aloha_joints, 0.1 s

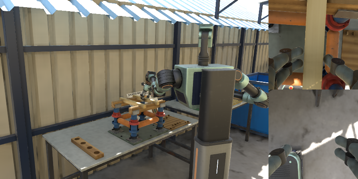R joints -14 57 122 47 -78 117, 421 -389 196, 29 0 -96, 0 -100 0, 73, tips 0 -46 145, 12 45 147, -12 45 147. L joints 58 -13 49 -17 -94 123, 722 146 299, 26 13 -96, 45 -89 0, 34, tips 0 26 145, 12 -25 147, -12 -25 147. Torso joints 751. Base. Camera -1162 782 827, 94 -26 -22, -27 -96 1
[1.020, -0.220, 0.852, -0.290, -1.633, 2.155, 0.27, 0.000, 0.026, 0.145, 0.012, -0.025, 0.147, -0.012, -0.025, 0.147, -0.253, 0.994, 2.130, 0.813, -1.369, 2.043, 0.58, 0.000, -0.046, 0.145, 0.012, 0.045, 0.147, -0.012, 0.045, 0.147, 0.751, 0.000, 0.000, 0.000]

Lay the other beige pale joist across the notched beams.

[1.035, -0.222, 0.871, -0.290, -1.667, 2.149, 0.56, 0.000, 0.049, 0.145, 0.012, -0.047, 0.147, -0.012, -0.047, 0.147, -0.254, 0.995, 2.130, 0.814, -1.368, 2.043, 0.58, 0.000, -0.047, 0.146, 0.012, 0.044, 0.147, -0.012, 0.045, 0.147, 0.751, 0.000, 0.000, 0.000]
